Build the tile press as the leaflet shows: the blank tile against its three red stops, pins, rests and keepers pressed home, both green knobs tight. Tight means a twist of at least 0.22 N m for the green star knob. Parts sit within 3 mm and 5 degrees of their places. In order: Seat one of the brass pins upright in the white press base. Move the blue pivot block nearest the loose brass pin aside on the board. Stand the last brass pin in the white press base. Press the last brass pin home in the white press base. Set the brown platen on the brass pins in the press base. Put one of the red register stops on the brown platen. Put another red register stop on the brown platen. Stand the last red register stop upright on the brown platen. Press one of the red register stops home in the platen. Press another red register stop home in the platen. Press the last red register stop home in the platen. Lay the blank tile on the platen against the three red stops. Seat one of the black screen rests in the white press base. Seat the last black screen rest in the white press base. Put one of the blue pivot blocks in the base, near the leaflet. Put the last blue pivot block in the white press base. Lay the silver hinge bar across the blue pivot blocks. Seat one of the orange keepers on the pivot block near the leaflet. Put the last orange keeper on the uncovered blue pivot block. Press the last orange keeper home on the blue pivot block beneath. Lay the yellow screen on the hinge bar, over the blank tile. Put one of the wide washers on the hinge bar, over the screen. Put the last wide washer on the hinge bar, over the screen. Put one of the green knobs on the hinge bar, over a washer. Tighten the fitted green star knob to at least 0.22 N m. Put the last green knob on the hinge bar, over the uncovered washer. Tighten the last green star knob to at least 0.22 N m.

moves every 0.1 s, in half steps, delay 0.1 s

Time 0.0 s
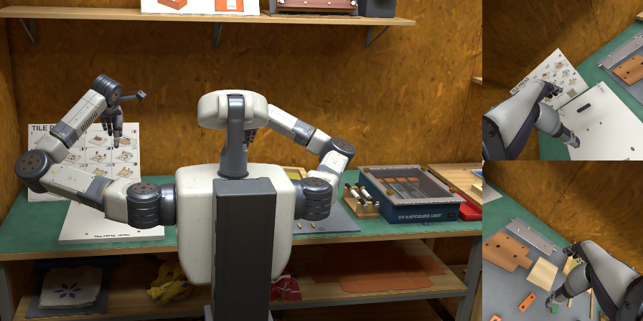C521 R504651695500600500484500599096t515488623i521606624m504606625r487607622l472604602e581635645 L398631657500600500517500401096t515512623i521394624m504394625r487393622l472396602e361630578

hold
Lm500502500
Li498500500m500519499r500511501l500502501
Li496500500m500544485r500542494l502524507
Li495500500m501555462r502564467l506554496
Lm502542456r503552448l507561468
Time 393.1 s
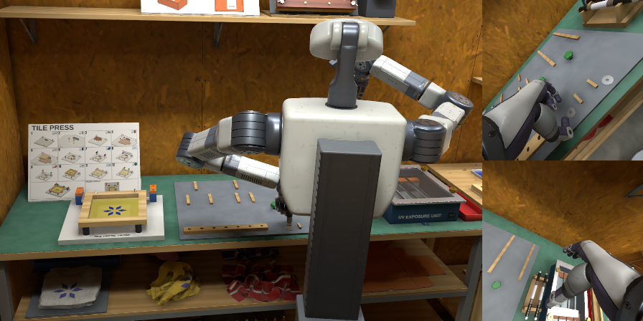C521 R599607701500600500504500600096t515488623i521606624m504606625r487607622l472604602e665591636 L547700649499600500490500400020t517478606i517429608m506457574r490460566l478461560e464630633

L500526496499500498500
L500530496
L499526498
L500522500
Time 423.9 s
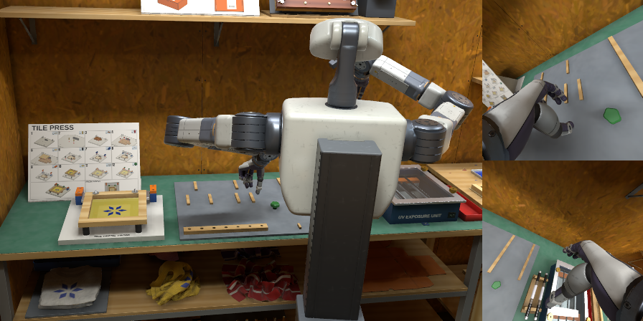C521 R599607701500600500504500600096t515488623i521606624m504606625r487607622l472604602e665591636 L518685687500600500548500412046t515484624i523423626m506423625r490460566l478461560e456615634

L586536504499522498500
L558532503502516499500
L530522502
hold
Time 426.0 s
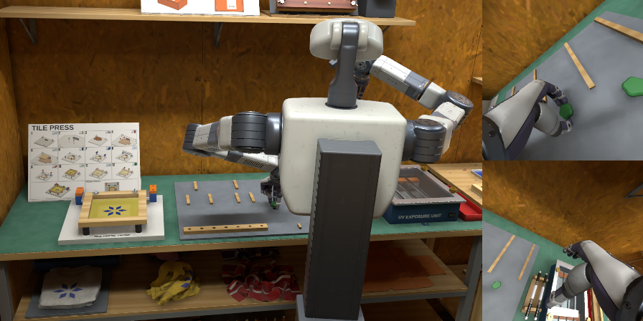C521 R599607701500600500504500600096t515488623i521606624m504606625r487607622l472604602e665590636 L536700688500600500525500403035t515479624i523429626m506428625r490460566l478461560e468623639

Lt500496500i500506500m500505500
Lt500501500i500501500m500505500
Lt501498500i500503499m500501500
Lt501488497i499506498m500503498r500500499l501499499
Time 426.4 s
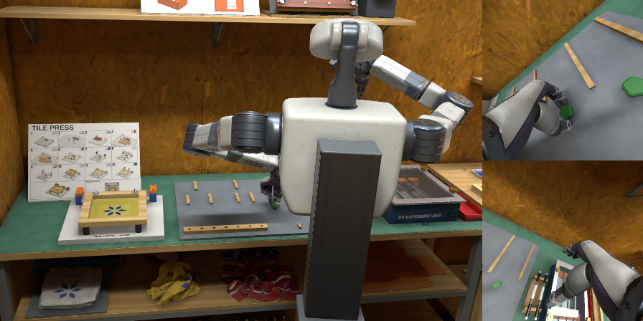C521 R599607701500600500504500600096t515488623i521606624m504606625r487607622l472604602e665590636 L536700688500600500525500403032t514480625i524432626m506433626r490460566l478461560e468623639

Lt502478495i499510497m500506497r500500497l501499497
Lt502476494i499511497m500508497
Li499512497m500509497r500500497l501500497
Li498513497m499510497r500500497l500500498
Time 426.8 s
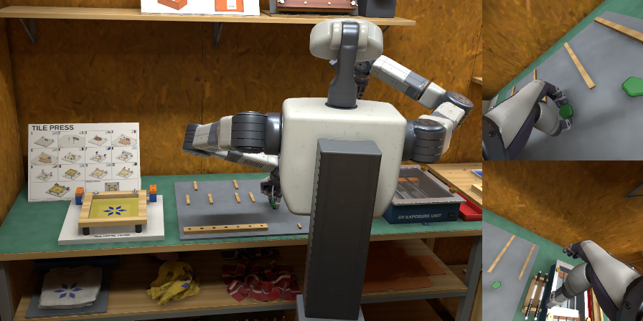C521 R599607701500600500504500600096t515488623i521606624m504606625r487607622l472604602e665590636 L536700688500600500525500403028t514477624i524433626m506433625r490460563l479460557e468623639

Lt503477493l500500498
Li498513496r500500497l500500498
Lt503476493m500510496l500499498
L500494500i498514496r500499497l500499498
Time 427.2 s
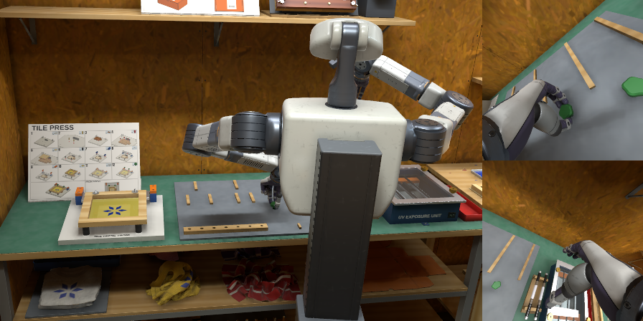C521 R599607701500600500504500600096t515488623i521606624m504606625r487607622l472604602e665590636 L536700688500600500525500403028t514476624i524433626m506433625r491460560l479460554e468623639

L500480500t503476493m500511496l500499498
L500470500
L500468500r499499499l500499498
L501476502
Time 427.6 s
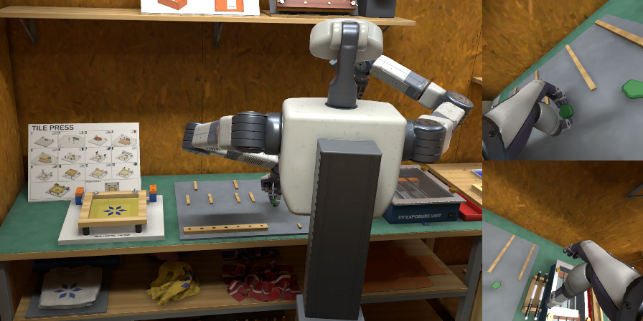C521 R599607701500600500504500600096t515488623i521606624m504606625r487607622l472604602e665590636 L536696688500600500525500403028t514477624i524433626m506433625r491459557l478459552e467622639

L501486502
Lr500499499
hold
hold
B499503500
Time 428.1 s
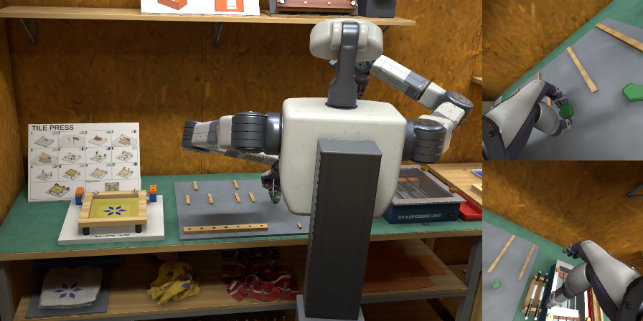C521 R599607701500600500504500600096t515488623i521606624m504606625r487607622l472604602e665590636 L536694688500600500525500403028t514477624i524433626m506433625r490458556l478458551e467621639

B498511500
L497500499 B496522500
B492534499
B490544499
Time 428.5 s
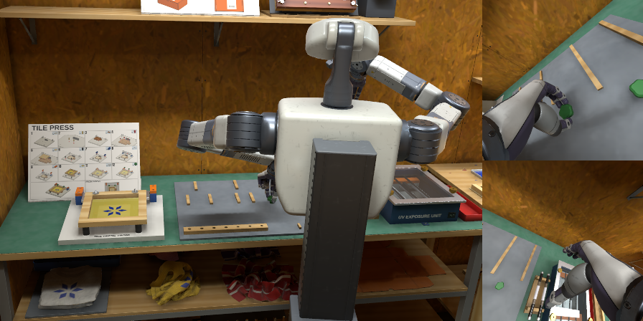C521 R595608700499600500504500600096t515488623i521606624m504606625r487607622l472604602e660590635 L531694687499600499525500403028t514477624i524433626m506433625r490458556l478458551e462621638

L492500497501500497500 B489553499
B488560500
B487564499
B486566499
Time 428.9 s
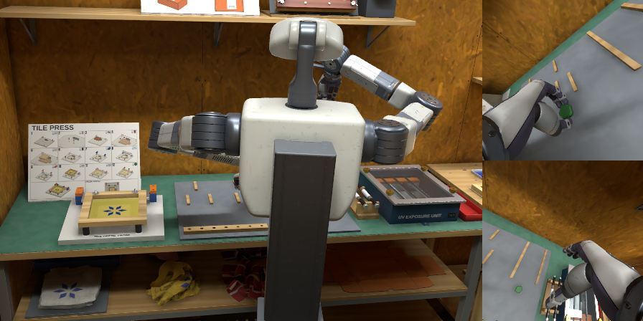C521 R571607696500600500504500600096t515488623i521606624m504606625r487607622l472604602e639591631 L507694683500600500525500403028t514477624i524433626m506433625r490458556l478458551e441621635

B486565499
L501498497 B487562500
B488556499
B489549499
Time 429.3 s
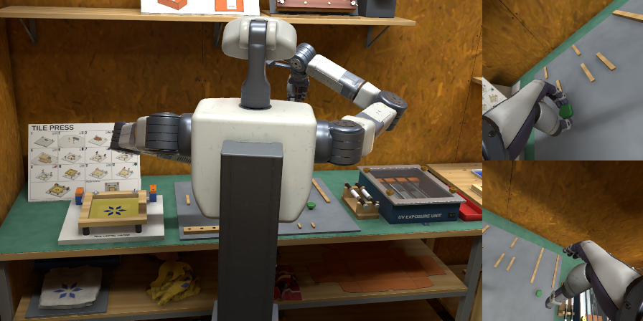C521 R542607691500600500504500600096t515488623i521606624m504606625r487607622l472604602e611590627 L480694679501600500524500403028t514477624i524433626m506433625r490458556l478458551e413621630

B491541499
B494530500
B496519500
hold
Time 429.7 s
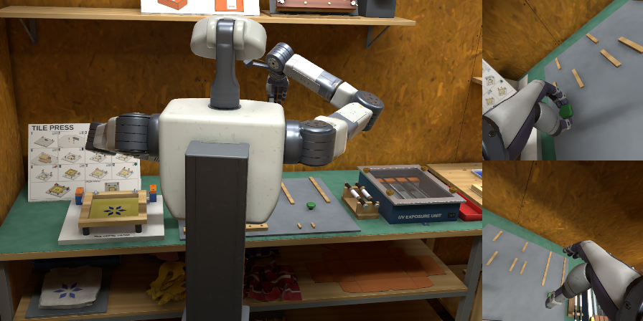C521 R526607688500600500505500600096t515488623i521606624m504606625r487607622l472604602e593590623 L464694676501600500524500403028t514477624i524433626m506433625r490458556l478458551e395621627

hold
hold
hold
hold
